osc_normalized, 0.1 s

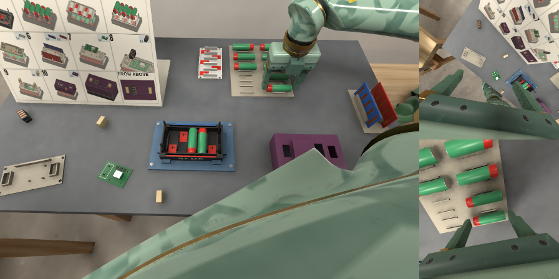R 381 -407 31, 0 0 -100, -49 -87 0, 80. L 492 174 318, 0 0 -100, 0 -100 0, 110. Base. Head -29 62. Camera 116 -31 472, 41 -23 -88, -48 -88 0

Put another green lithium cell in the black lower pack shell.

[-0.003, 0.003, -0.003, 0.000, 0.000, 0.000, -0.13, 0.000, 0.000, 0.000, 0.000, 0.000, 0.000, -1.00, 0.000, 0.000, 0.000, 0.000, 0.000]
